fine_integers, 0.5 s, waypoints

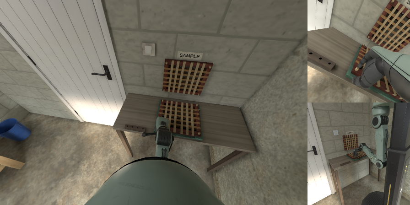R 501 -19 65, 16 10 -98, 97 -17 14, 24, tips 19 27 149, 19 88 151, 8 52 90, -14 48 80. Base. Head 1 49. Camera 108 2 795, 66 1 -76, 2 -100 0
50118,-1911,6548,23688,20035,2962,2364,1932,2746,14888,1910,8803,15059,820,5237,8987,-1361,4833,7966,0,0,0,223,8564

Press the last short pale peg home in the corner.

48802,-1749,12415,23721,20173,1614,3467,1935,1925,14887,1954,9339,14990,812,5273,8897,-1359,4833,7977,3,1,-2,223,8591
